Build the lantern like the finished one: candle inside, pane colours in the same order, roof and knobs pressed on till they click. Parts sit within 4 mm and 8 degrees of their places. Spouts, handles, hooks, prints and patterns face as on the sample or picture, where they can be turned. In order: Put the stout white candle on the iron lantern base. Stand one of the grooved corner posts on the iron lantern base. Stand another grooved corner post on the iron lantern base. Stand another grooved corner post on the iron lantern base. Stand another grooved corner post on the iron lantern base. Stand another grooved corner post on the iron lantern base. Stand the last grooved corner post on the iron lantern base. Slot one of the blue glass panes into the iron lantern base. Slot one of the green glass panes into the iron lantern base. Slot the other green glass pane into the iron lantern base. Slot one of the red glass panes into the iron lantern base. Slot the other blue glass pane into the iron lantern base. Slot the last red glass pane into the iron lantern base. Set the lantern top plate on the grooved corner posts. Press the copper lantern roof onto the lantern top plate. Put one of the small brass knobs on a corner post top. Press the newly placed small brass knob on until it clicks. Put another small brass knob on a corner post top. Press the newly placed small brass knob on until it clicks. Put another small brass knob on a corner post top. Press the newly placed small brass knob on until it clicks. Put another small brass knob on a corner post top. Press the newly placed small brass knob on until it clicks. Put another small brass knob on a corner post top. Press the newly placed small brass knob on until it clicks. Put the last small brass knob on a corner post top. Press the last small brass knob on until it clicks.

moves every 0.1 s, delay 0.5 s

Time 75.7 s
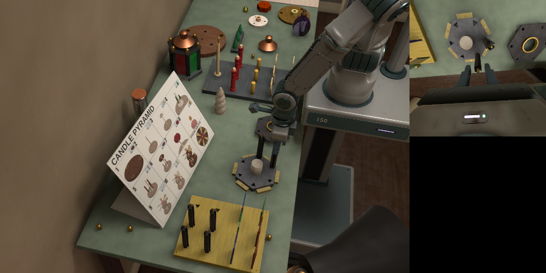C550 R558755456500600500524500597032e599618450

R466497460
R472498468
R479499476
R484499482
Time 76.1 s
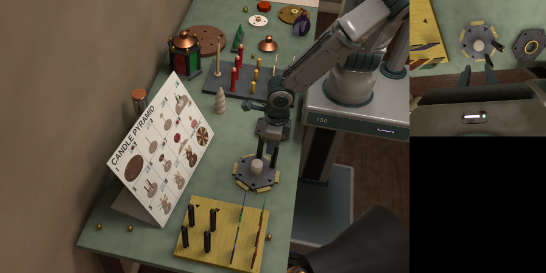C550 R549747446500600500524500597032e604619447

R483499479
R475499471
R467500462
R463502457e479532481
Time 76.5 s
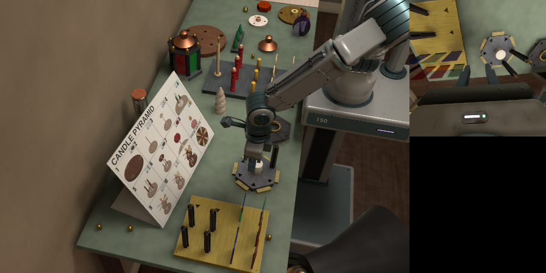C550 R535745430500600501524499597035e600628437

R462504457e477536482
R464507459e474537485
R472514468e476533489
R483525481e482528491
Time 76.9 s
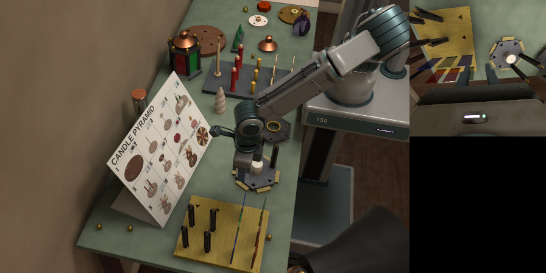C550 R528745422500600500524500597035e596634433

R493534491
R497540497
R500537500
R500527501
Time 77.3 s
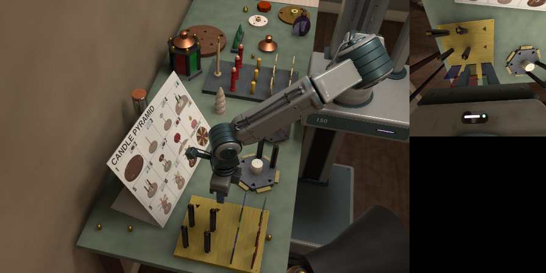C550 R511746403500600501524499597035e587648425

R500514501
R500505500
hold
hold
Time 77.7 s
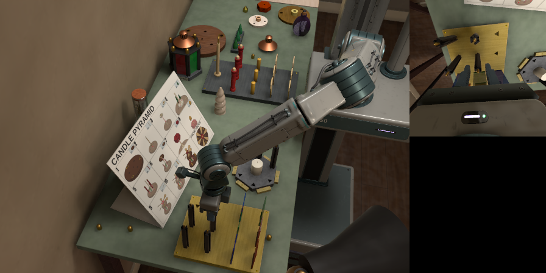C550 R507759398500600500524500597035e580659422

hold
hold
hold
hold
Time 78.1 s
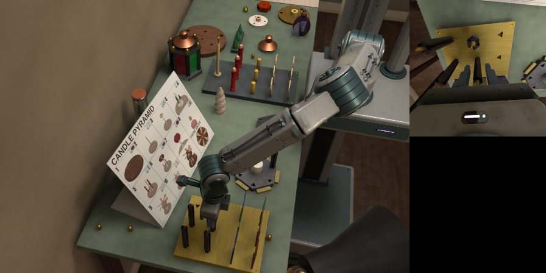C550 R507767398500600500524500597035e579663421

R500499500
R500499500500500500465
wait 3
R500497500
R501487501
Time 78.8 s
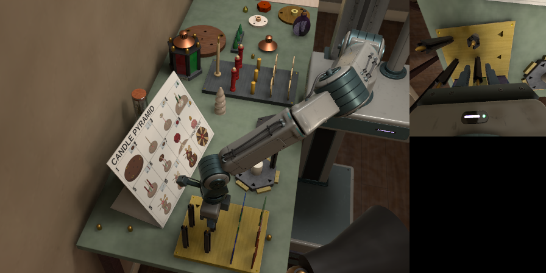C550 R507766398500600500524500597030e579663421

R502475504500498500500
R506469515500493500500
R511471527500487500500e512467512
R515479536500483499500
R517486540500481499500
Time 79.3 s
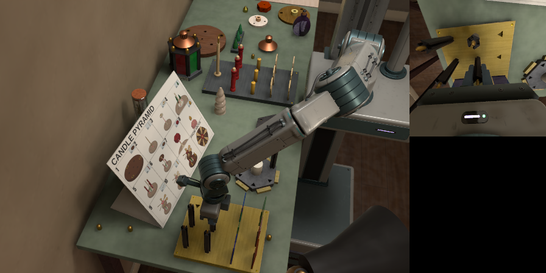C550 R507766398500600500524500597016e579663421

R517493542501481500500
R516496541501481500500
R515498536501483500500
R512499530500486499500
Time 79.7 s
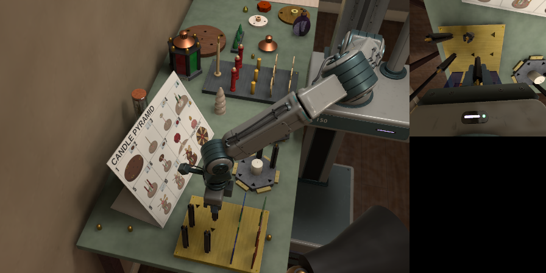C550 R509755404499600500515500599016e583653425

R509500522500490499500
R507500516500493500500
R508500518500491500500e501491508
R511500526500488500500
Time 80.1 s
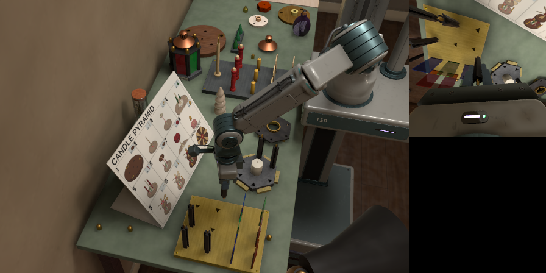C550 R516751420500600500488500599016e585639433

R513501535500484500500
R516502540500482500500
R517504542501481500500
R517505541501481500500
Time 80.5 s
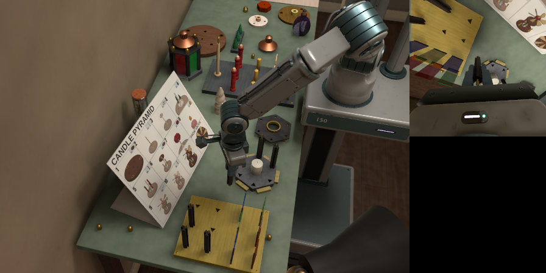C550 R520751429500600500473500596016e585633439

R515508537500482499500
R513509531500485499500
R508510521500490500500
R505510511500495500500
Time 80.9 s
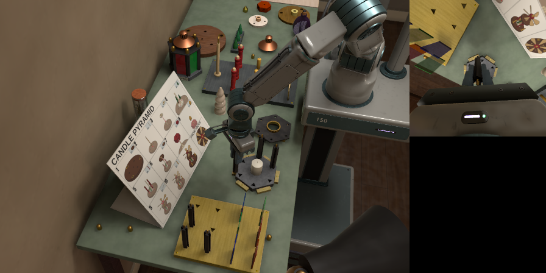C550 R526752443500600499452500588016e584627446

R502506505500498500500
R501502502
hold
hold
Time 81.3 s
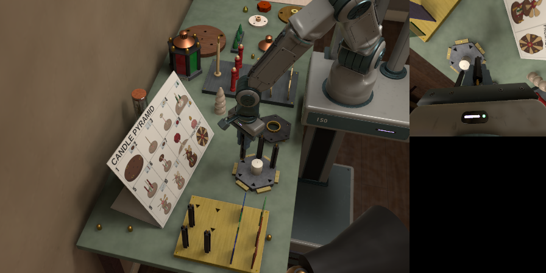C550 R532755459500600500432500573016e579622457

hold
hold
hold
R499505500
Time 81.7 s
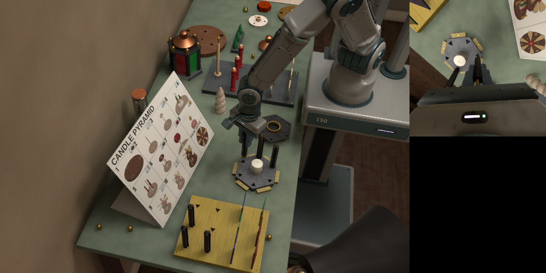C550 R533758462500600500428500570016e576622459

R498510500
R499512500
R500511500
R501510500
R500508500e495506496
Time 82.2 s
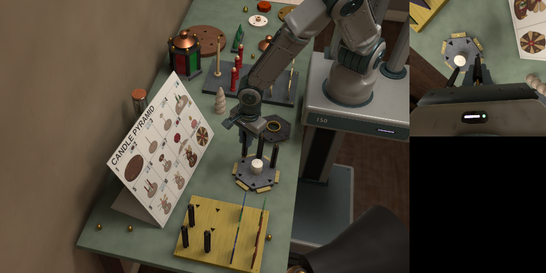C550 R534758462500600500428500570016e576622459

R500507500
R500506500
R500505500
R500503500
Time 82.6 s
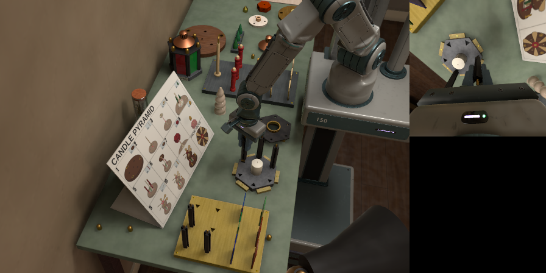C550 R533762462500600500428500570016e573625458

R500502500
hold
hold
R500500500500500500516
